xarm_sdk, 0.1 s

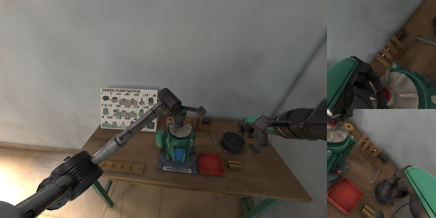R 398 -236 318, 0 -1 -100, 99 14 0, 16, tips 17 25 107, 17 69 108, 6 44 74, -10 40 66, -21 39 59. L 528 -22 256, 1 -1 -100, -94 33 -2, 0, tips 17 -36 105, 19 -58 107, 6 -44 74, -10 -40 66, -21 -39 59. Base. Camera 106 10 649, 81 9 -58, 11 -99 0
right.set_servo_cartesian([397.9, -235.6, 317.9, -180.0, 0.5, 97.8])
right.set_gripper_position(141)
right.move_thumb(17.0, 25.4, 106.7)
right.move_index(17.4, 68.9, 108.1)
right.move_middle(6.3, 43.7, 74.3)
right.move_ring(-10.0, 40.0, 65.9)
right.move_little(-21.4, 38.8, 59.4)
left.set_servo_cartesian([528.3, -21.9, 255.8, -179.1, -0.4, -109.1])
left.set_gripper_position(0)
left.move_thumb(17.4, -36.1, 105.3)
left.move_index(18.7, -57.8, 106.7)
left.move_middle(6.4, -43.8, 74.3)
left.move_ring(-9.8, -40.3, 65.9)
left.move_little(-21.0, -38.8, 59.2)
base.move(0.0, 0.0, 0.0)

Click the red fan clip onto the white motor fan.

right.set_servo_cartesian([399.3, -235.6, 317.4, -179.9, 0.5, 97.8])
right.set_gripper_position(143)
right.move_thumb(16.9, 24.7, 106.7)
right.move_middle(6.3, 43.7, 74.4)
right.move_ring(-10.0, 40.1, 65.5)
right.move_little(-21.2, 38.9, 59.5)
left.set_servo_cartesian([528.7, -21.6, 255.9, -179.3, -0.4, -109.1])
left.move_thumb(17.5, -38.7, 104.5)
left.move_index(18.7, -55.0, 106.1)
left.move_middle(6.4, -43.8, 71.9)
left.move_ring(-9.9, -40.3, 62.9)
left.move_little(-21.0, -38.8, 56.6)
base.move(-0.1, 0.0, 0.0)
